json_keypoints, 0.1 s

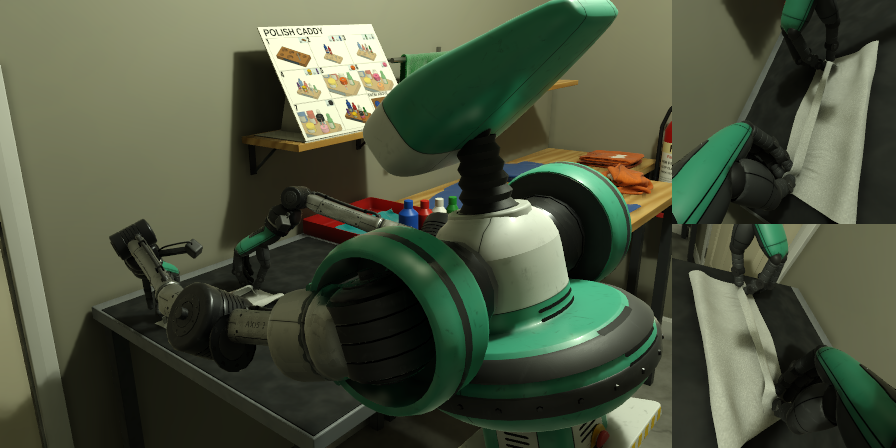R 726 -115 828, 1 1 -100, 76 65 1, 3, tips 16 41 123, 21 58 125, 4 58 125, -13 58 121, -27 60 109. L 740 89 828, 0 0 -100, -67 74 0, 2, tips 15 -41 123, 21 -58 125, 4 -58 125, -12 -58 122, -28 -60 109. Base. Camera -290 663 1365, 66 -68 -30, -73 -69 -3
{"right": {"points": [725.1, -116.0, 947.8, 717.2, -122.3, 827.7, 734.4, -107.5, 827.9], "thumb": [15.6, 40.7, 123.1], "index": [21.2, 58.3, 125.1], "middle": [4.1, 58.4, 124.9], "ring": [-12.7, 57.9, 121.5], "little": [-27.4, 59.9, 109.4]}, "left": {"points": [739.4, 89.0, 948.3, 732.4, 97.6, 828.3, 747.3, 81.2, 828.3], "thumb": [15.0, -40.8, 123.0], "index": [20.8, -58.0, 125.1], "middle": [3.9, -58.1, 125.0], "ring": [-12.3, -57.9, 121.6], "little": [-28.0, -60.1, 109.3]}, "base": [0.0, 0.0, 0.000]}

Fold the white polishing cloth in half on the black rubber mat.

{"right": {"points": [727.6, -114.4, 948.3, 714.1, -126.2, 828.2, 742.2, -102.5, 828.4], "thumb": [14.7, 30.5, 124.4], "index": [21.2, 60.2, 125.2], "middle": [4.1, 60.9, 125.1], "ring": [-12.7, 61.2, 121.5], "little": [-27.4, 63.2, 109.4]}, "left": {"points": [741.8, 88.9, 948.9, 729.8, 102.2, 828.9, 754.6, 75.4, 829.0], "thumb": [15.0, -30.3, 124.9], "index": [21.1, -61.1, 125.3], "middle": [3.8, -61.5, 125.3], "ring": [-12.3, -61.2, 121.6], "little": [-28.0, -63.3, 109.3]}}
